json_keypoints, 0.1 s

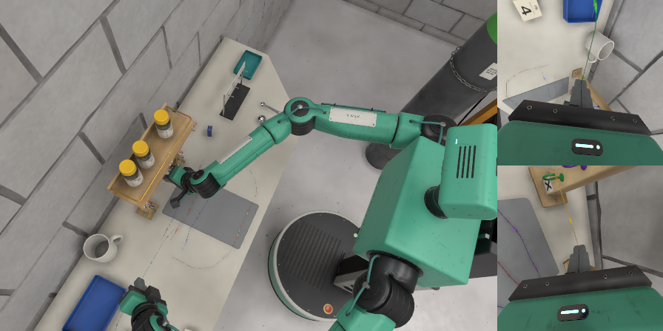R 774 167 929, 73 2 -68, 68 3 74, 0. L 635 496 1058, 57 -37 -74, 80 3 60, 0. Base. Camera 425 449 2044, 10 -38 -92, -89 -45 9
{"right": {"points": [685.3, 164.7, 1009.9, 766.8, 167.0, 921.2, 780.3, 167.6, 935.9]}, "left": {"points": [566.7, 540.1, 1146.3, 642.9, 496.2, 1064.0, 626.9, 495.6, 1051.9]}, "base": [0.0, 0.0, 0.000]}

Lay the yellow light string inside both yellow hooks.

{"right": {"points": [673.2, 163.7, 1019.5, 753.7, 166.1, 929.8, 769.2, 166.7, 946.6]}, "left": {"points": [566.7, 540.0, 1146.3, 643.9, 496.1, 1064.8, 625.9, 495.5, 1051.2]}, "base": [-0.2, -0.1, 0.000]}
